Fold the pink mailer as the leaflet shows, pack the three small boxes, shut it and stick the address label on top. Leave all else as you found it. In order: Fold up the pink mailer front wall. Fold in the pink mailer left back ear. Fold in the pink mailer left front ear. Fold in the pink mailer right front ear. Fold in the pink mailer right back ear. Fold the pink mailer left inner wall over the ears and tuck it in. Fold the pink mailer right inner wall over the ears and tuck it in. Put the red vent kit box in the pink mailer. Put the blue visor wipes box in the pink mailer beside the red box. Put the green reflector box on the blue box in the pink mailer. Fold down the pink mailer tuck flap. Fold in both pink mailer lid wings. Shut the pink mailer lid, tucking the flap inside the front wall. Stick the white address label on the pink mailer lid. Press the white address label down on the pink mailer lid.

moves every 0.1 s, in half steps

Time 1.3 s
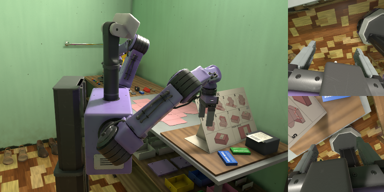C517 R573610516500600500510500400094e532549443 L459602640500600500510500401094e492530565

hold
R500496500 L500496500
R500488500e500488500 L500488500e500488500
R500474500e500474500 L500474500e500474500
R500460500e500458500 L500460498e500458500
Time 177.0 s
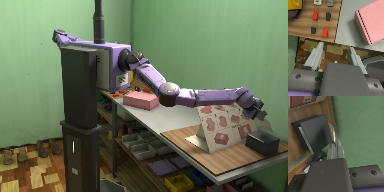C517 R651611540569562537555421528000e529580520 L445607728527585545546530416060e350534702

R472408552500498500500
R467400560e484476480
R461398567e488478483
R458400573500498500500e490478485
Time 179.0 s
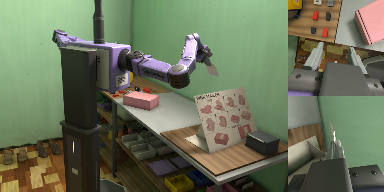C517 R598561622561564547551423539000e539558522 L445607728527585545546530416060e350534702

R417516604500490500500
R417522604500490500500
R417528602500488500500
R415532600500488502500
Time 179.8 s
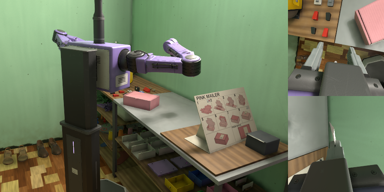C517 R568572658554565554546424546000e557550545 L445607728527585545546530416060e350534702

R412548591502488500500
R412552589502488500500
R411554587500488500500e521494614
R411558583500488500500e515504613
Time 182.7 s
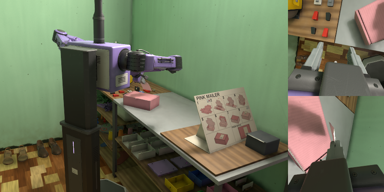C517 R503614707539562568532422553000e547560621 L445607728527585545546530416060e350534702

R500522496500502498500e498516500
R497542494e492528503
R495554489496502498500
R492550487494502501500
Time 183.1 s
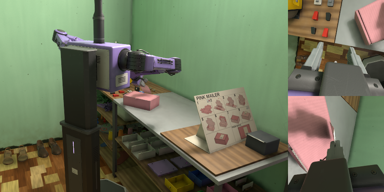C517 R502621706540563567532422554000e546564621 L445607728527585545546530416060e350534702

R490546483491502505500
R490542481489500507500
R490540481485500510500
R490540481483500510500e498514498
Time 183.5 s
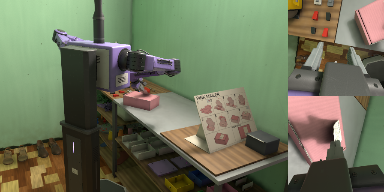C517 R501629703538569562535428559000e545566622 L444607728527585545546530416060e350534702

R492544485481500510500e498516498
R492544487481500510500
R495532493
hold
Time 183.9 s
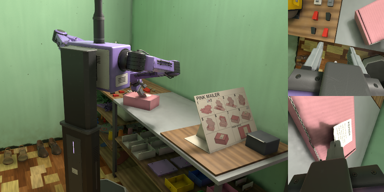C517 R500635701534576555539436566000e544568622 L445607728527585545546530416060e350534702

hold
hold
R500500500500500500522
hold
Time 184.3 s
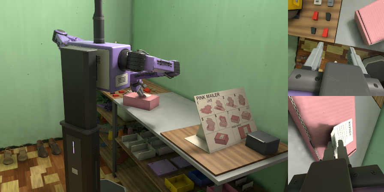C517 R499636701534577555539436566022e544569622 L445607728527585545546530416060e350534702

hold
hold
hold
hold
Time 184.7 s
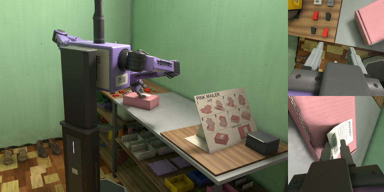C517 R499636701534577555539436566022e544569622 L445607728527585545546530416060e350534702

R500496496
R492480485
R485462472
R478448462e509480495
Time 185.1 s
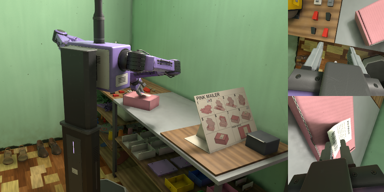C517 R498632698534577555539436566022e545567621 L445607728527585545546530416060e350534702

R478448462e509480495
R485462476e506486497
R493482489e502494500
hold
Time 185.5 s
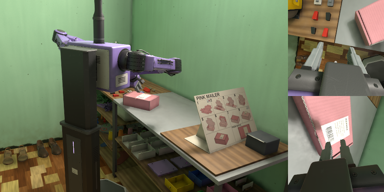C517 R495626694534576555539436566022e546564621 L444607728527585545546530416060e350534702

hold
hold
R510524517483500510500
R520548534470500520478
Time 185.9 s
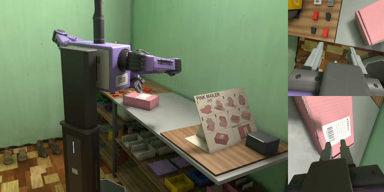C517 R496628695532580551541440569022e546565621 L444606728527585545546530416060e350534702

R520560536472500519500e491518505
R513556523e490526503
R505544507494500503500e492524501
R502532502
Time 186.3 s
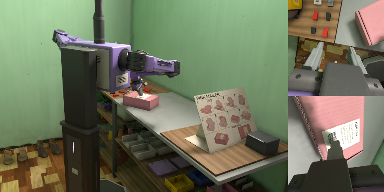C517 R498637699526587542545450574000e544568622 L445607728527585545546530416060e350534702

R500524500500500500500
R500524500
hold
R502504502
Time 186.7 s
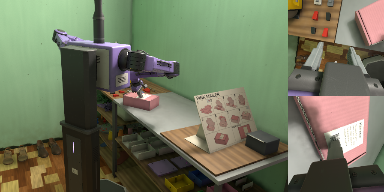C517 R498640699526587542545450574000e544570622 L444607728527585545546530416060e350534702

R502484502
R505468507
R517466528e500488504
R525480543
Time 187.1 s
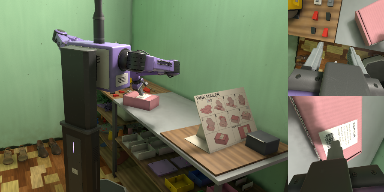C517 R500636702526587542545450574000e544568622 L444607728527585545546530416060e350534702

R525500545
R520514532
R510526517
R505528505
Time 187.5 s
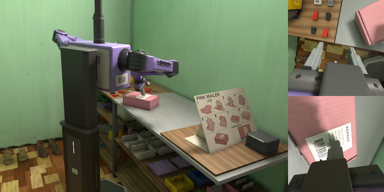C517 R503639708526587542545451575000e542568624 L445607728527585545546530416060e350534702

R500520502
R500508500
R500486502e502500498
R505468509
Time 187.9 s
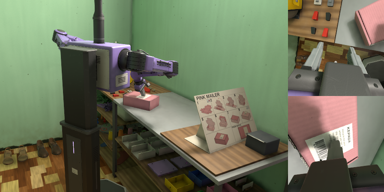C517 R503639708526587542545450574000e542569624 L445607728527585545546530416060e350534702

R517466528
R527480543
R525502543
R518516532e487512510
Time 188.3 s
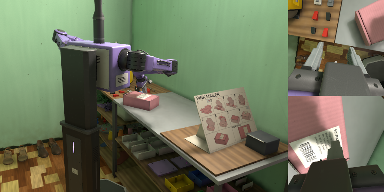C517 R507636715526587542545450574000e541567626 L444607728527585545546530416060e350534702

R508526517e490520503
R505526505
R502518500
R500506500
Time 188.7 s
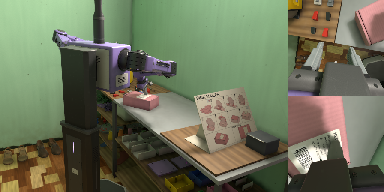C517 R508640716526587542545450574000e540570626 L444606728527585545546530416060e350534702

R500484500
R498458498
R495430491e515468494
R490414481500500500521e519460492
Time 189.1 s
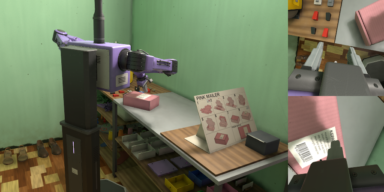C517 R508632715526587542545450574000e541567626 L445607729527585545546530416060e350534702

R485406474e519460490
R483402474500500500525e517452492
R483402474e517450490
R483408474498500500520e513448492
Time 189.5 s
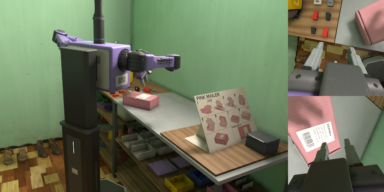C517 R505615711526587543545450574055e544559624 L445607728527585545546530416060e350534702

R490436481e505466495
R495468491 Le500498502
hold
hold
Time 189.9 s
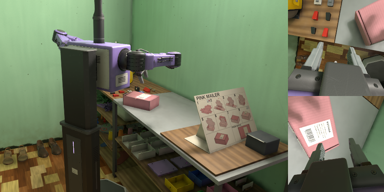C517 R504609709526587542545451575060e545555623 L444607728527585545546530416060e350534702

hold
hold
hold
hold
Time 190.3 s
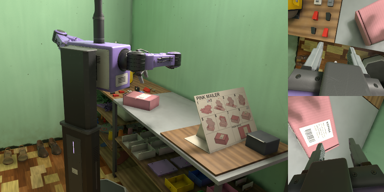C517 R504609709526587542545451575060e545555623 L444607728527585545546530416060e350535702

hold
hold
hold
hold
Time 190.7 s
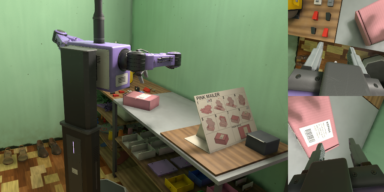C517 R504609709526587542545451575060e545555623 L444607728527585545546530416060e350535702

hold
hold
hold
hold
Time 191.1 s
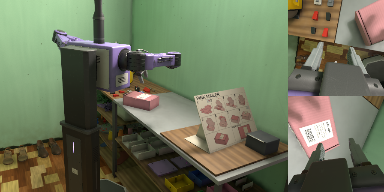C517 R504609709526587542545451575060e545555623 L444607728527585545546530416060e350535702

done
